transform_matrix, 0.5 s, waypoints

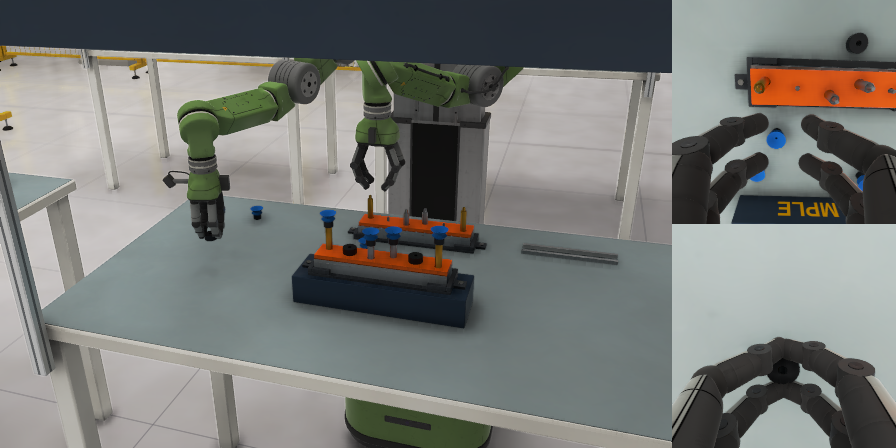R 585 -370 61, 0 0 -100, -97 -26 0, 0, tips 20 -3 145, 18 3 144, -18 2 144, -18 -3 145. L 406 -36 148, 0 0 -100, -1 100 0, 25, tips 18 21 147, 18 -20 147, -18 -21 147, -18 21 147. Base. Camera 1815 367 726, -85 -31 -42, -32 95 -3
right matrix: 0.257 -0.966 0.001 0.585 -0.966 -0.257 -0.004 -0.370 0.004 0.000 -1.000 0.061; gripper: 0.000; thumb: 0.020 -0.003 0.145; index: 0.018 0.003 0.144; middle: -0.018 0.002 0.144; ring: -0.018 -0.003 0.145
left matrix: -1.000 -0.009 0.004 0.406 -0.009 1.000 -0.001 -0.036 -0.004 -0.001 -1.000 0.148; gripper: 0.025; thumb: 0.018 0.021 0.147; index: 0.018 -0.020 0.147; middle: -0.018 -0.021 0.147; ring: -0.018 0.021 0.147
base: 0.000 0.000 0.000

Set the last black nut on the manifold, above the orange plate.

right matrix: 0.256 -0.967 0.000 0.586 -0.967 -0.256 -0.002 -0.371 0.002 0.001 -1.000 0.060; thumb: 0.018 0.016 0.133; index: 0.018 -0.024 0.126; middle: -0.018 -0.025 0.126; ring: -0.018 0.025 0.126
left matrix: -1.000 -0.009 0.004 0.407 -0.009 1.000 0.000 -0.037 -0.004 0.000 -1.000 0.148; index: 0.018 -0.021 0.147
base: -0.079 0.090 -0.002
